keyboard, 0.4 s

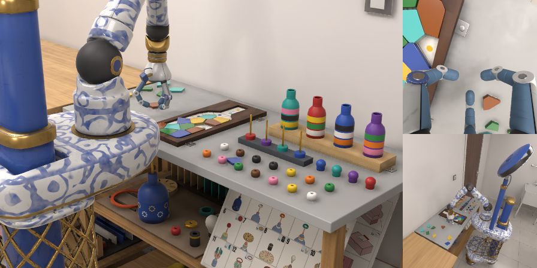R -144 671 1954, -4 100 -6, -61 3 79, 44, tips 0 -30 133, 26 15 132, -26 15 132. Base. Camera 708, 0 36 93, 100 0 0

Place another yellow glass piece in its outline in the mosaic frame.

> a102 f4 w35 i2 e3 l1
